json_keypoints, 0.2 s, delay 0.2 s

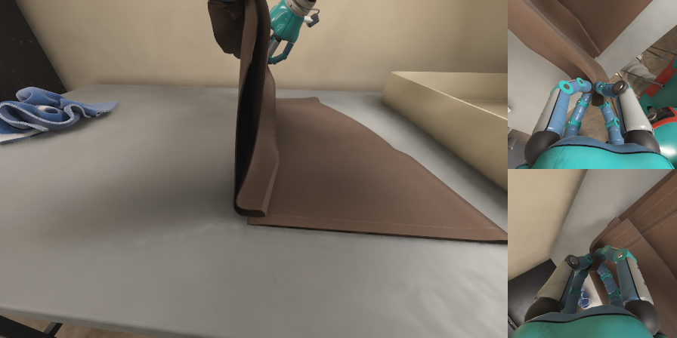R 695 -220 919, 57 31 -76, -79 46 -41, 3, tips 0 -3 123, 13 0 121, 0 14 121, -8 0 124. L 309 -58 1006, -1 0 -100, -41 -91 0, 2, tips 0 10 122, 11 0 121, 0 -6 122, -10 0 123. Base. Head -17 37. Camera 161 -26 983, 76 -24 -61, -30 -96 0
{"right": {"points": [626.3, -256.8, 1010.6, 704.0, -225.5, 924.0, 686.0, -215.0, 914.7], "thumb": [0.0, -2.5, 122.6], "index": [13.2, 0.0, 121.5], "middle": [0.0, 13.7, 121.1], "ring": [-7.8, 0.0, 124.1]}, "left": {"points": [309.9, -58.8, 1126.2, 304.6, -68.5, 1006.2, 313.7, -48.1, 1006.2], "thumb": [0.0, 9.9, 121.9], "index": [10.6, 0.0, 121.3], "middle": [0.0, -5.8, 122.4], "ring": [-9.5, 0.0, 122.8]}, "base": [0.0, 0.0, 0.000], "head": [-0.301, 0.650]}

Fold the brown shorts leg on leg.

{"right": {"points": [618.2, -287.6, 989.2, 694.1, -250.0, 903.6, 678.2, -240.6, 896.0], "thumb": [0.0, 21.8, 102.9], "index": [-17.6, 0.0, 97.6], "middle": [0.0, -16.6, 98.9], "ring": [27.7, 0.0, 91.8]}, "left": {"points": [301.1, -81.0, 1107.1, 295.9, -90.3, 987.1, 304.1, -72.0, 987.0], "thumb": [0.0, -12.4, 105.5], "index": [-18.4, 0.0, 97.3], "middle": [0.0, 25.1, 94.4], "ring": [25.2, 0.0, 93.6]}, "head": [-0.303, 0.650]}
